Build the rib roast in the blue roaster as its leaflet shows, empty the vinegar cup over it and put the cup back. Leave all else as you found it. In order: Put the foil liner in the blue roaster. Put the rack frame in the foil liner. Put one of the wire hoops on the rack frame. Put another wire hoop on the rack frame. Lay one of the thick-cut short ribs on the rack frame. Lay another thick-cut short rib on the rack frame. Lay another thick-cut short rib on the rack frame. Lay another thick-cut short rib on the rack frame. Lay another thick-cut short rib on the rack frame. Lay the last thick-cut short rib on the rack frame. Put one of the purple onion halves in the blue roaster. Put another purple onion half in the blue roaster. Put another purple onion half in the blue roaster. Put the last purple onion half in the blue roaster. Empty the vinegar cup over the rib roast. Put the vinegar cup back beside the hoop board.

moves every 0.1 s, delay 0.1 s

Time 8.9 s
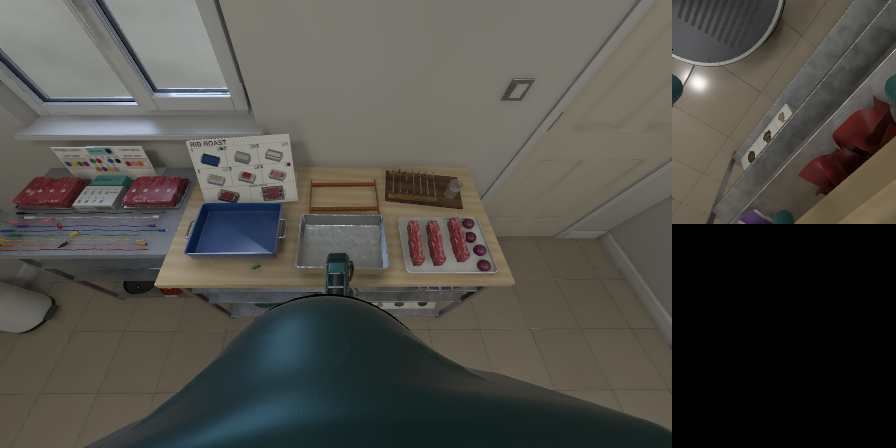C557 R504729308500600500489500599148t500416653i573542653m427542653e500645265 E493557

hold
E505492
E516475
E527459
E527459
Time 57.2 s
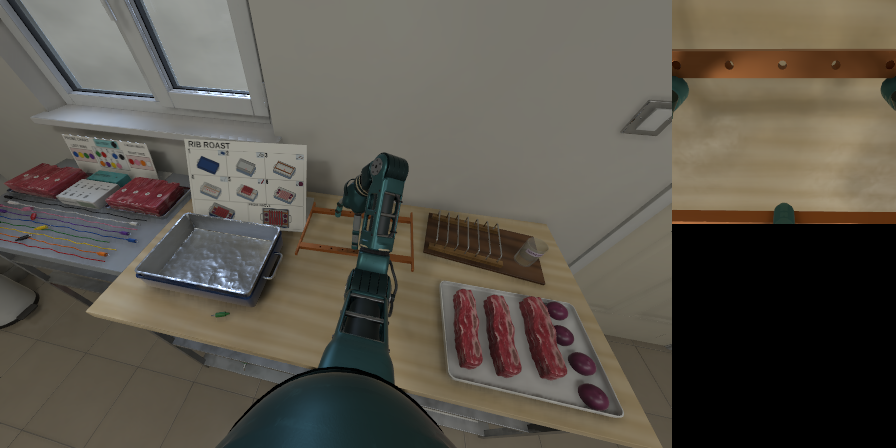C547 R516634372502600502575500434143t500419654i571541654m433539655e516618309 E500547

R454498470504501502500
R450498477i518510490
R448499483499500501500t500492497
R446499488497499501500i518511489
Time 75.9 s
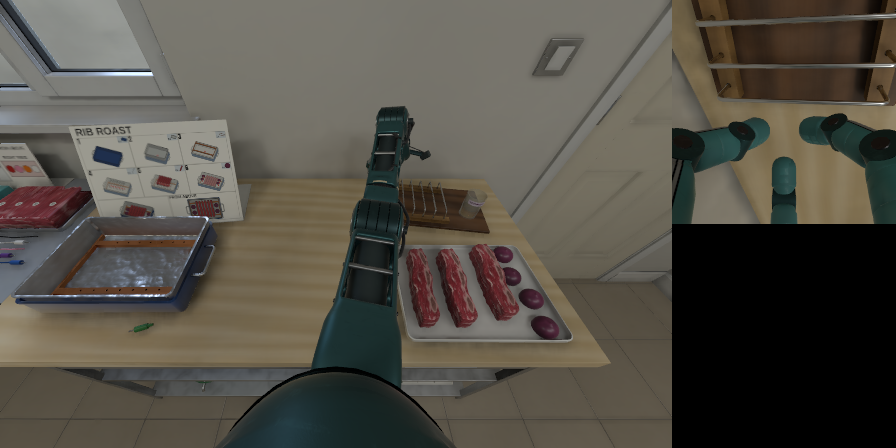C547 R538617411488598517434506425026t500479652i519511653m481511652e519581326 E500547

R505511496500499500500
R510520492
R510524493500499500500
R506520497
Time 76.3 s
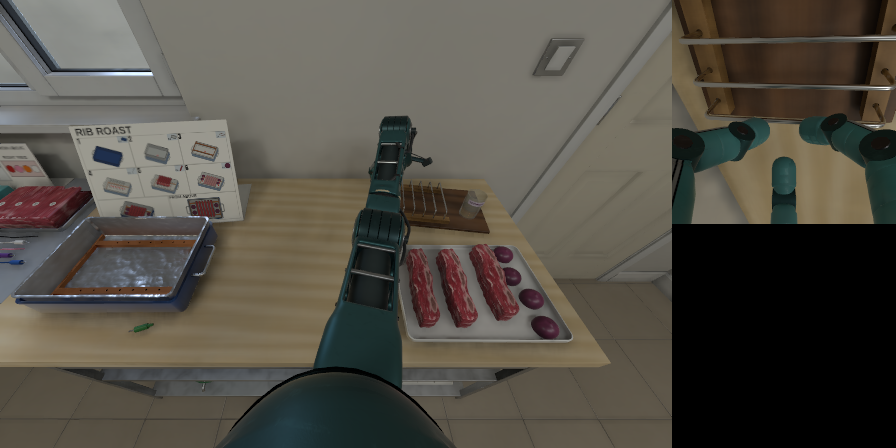C547 R540622408488598517435506424026t500479652i519511653m481511652e520586324 E500547

R501517498500503500500
R498514499499506500500
R497510500499507501500
R498507500499507501500
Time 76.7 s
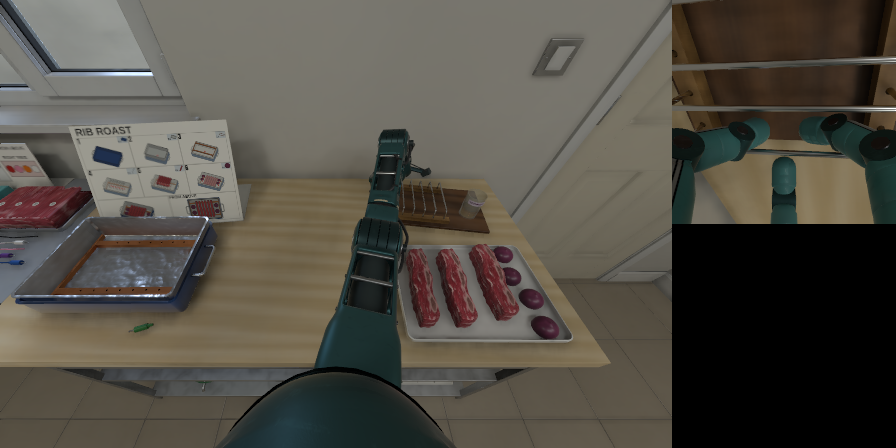C547 R541629408489598517431505428026t500479652i519511653m481511652e520591323 E500547

R499504500500505501500
hold
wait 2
Rt500504501i495497500m503498501
hold
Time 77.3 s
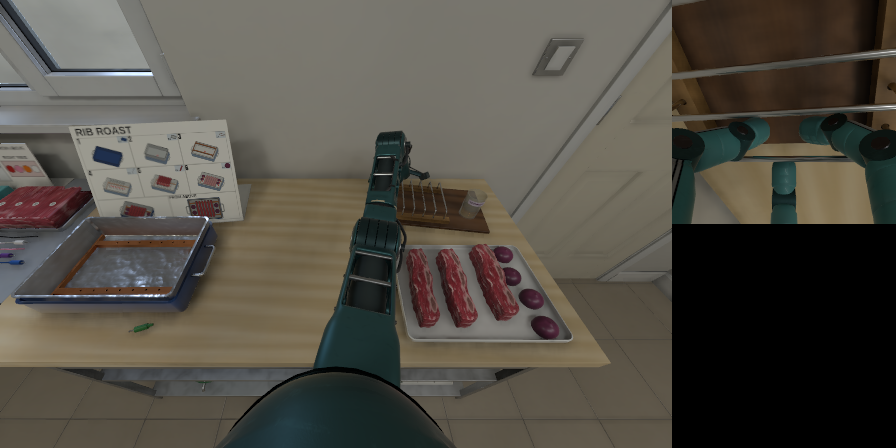C547 R540631408489598518427504432026t500479652i519511653m481511652e519591323 E500547

Rt500505500i495497500m504498500
Rt500506500i495497500m505497500
Rt500506500i495497500m505497500
Rt500505500i495497500m505497500
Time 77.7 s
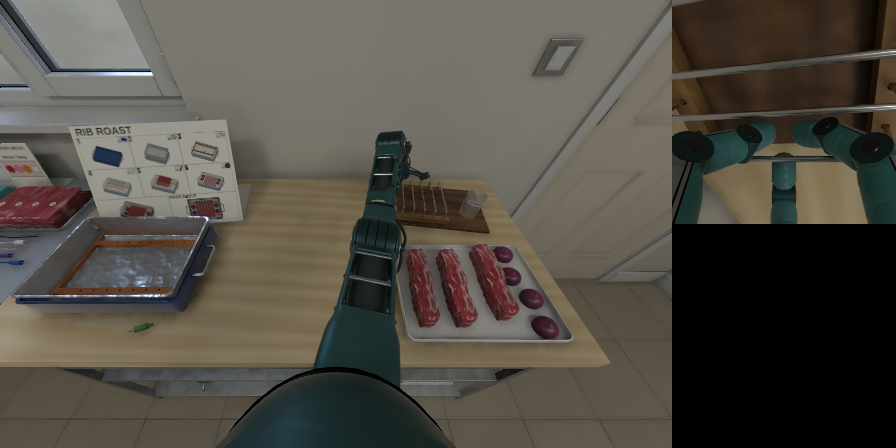C547 R540631408489598518427504432015t500485653i513508653m485509653e519591323 E500547

Rt500506500i495497500m505497500
Rt500506500i495497500m505497500
Rt500506500i495497500m505497500
Ri496498499m505497499
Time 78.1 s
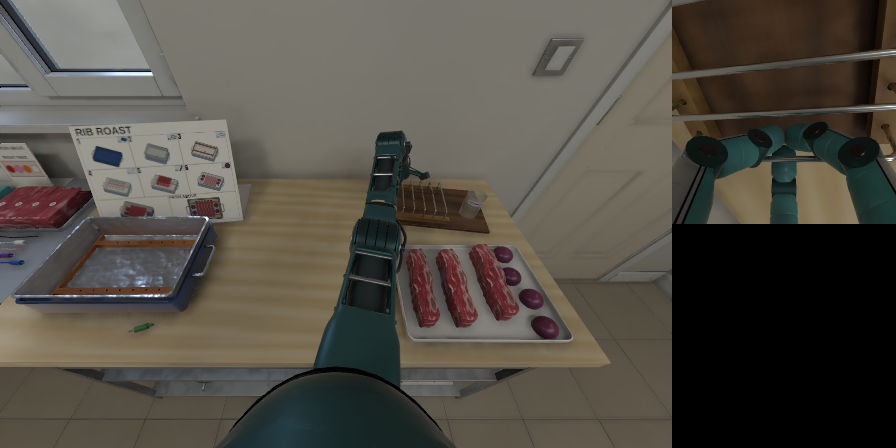C547 R540631408489598518427504432002t500492653i508505653m491505653e519591323 E500547

R499498500t500506497i493496496m506496497
R499495500t500506497i493496496
R497494501t500507496i491495495m508496495
R495494501t500508496i490494494m509495495
